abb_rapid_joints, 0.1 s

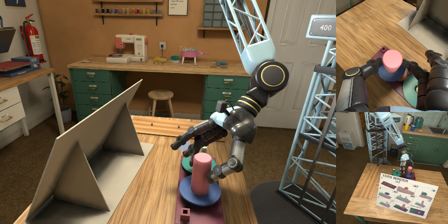R joints 34 75 38 122 14 -53 39, 720 36 119, 69 4 -72, 6 -100 0, 46, tips 0 -36 175, 30 95 176, 0 33 177, -30 97 176. Torso joints 728. Camera 1010 379 463, -43 -81 -40, -89 46 2
MoveAbsJ [34.2,74.9,38.4,122.2,13.6,-53.4,39.1], vmax, fine, tool0;
g_MoveTo 45.6;
Set_thumb [0.0,-35.7,174.8];
Set_index [30.3,94.8,176.0];
Set_middle [0.0,33.2,177.2];
Set_ring [-30.3,97.4,175.6];
Set_torso [728.1];

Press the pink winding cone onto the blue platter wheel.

g_MoveTo 51.6;
Set_thumb [0.0,-38.2,174.8];
Set_index [30.3,103.8,172.0];
Set_middle [0.0,36.0,177.4];
Set_ring [-30.3,105.4,171.7];
